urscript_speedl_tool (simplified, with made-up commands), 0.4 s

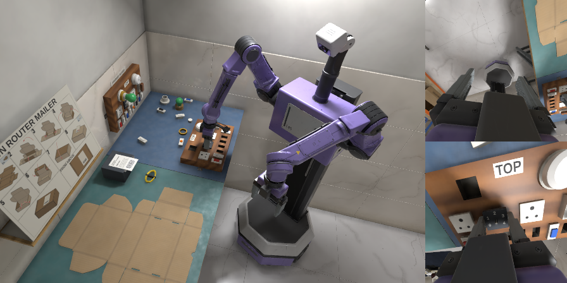R 58 1100 1130, 0 100 0, 24 0 97, 49. L 256 888 625, 0 100 0, -69 0 72, 94. Base. Camera 1162, 5 69 72, 100 -7 0

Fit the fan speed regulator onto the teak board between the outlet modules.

right: speedl(in_tool([0.000, 0.000, 0.036, 0.00, 0.00, 0.00]), a=5)
right: rq_move(150)
left: speedl(in_tool([0.000, -0.001, 0.000, 0.00, 0.00, 0.00]), a=5)
left: rq_move(0)
set_base([0.000, 0.000, 0.000])
